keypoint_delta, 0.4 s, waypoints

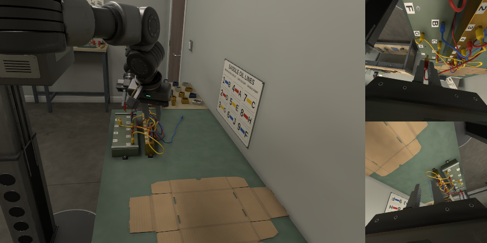R -64 311 655, 6 91 40, -99 0 15, 27. L -230 445 1031, -3 73 -68, 100 -2 -7, 11. Base. Camera 1496, 4 44 90, 100 -9 0

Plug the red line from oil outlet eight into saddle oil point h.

R501501499500500501500500501 L494524488488495496509494495 B500500500
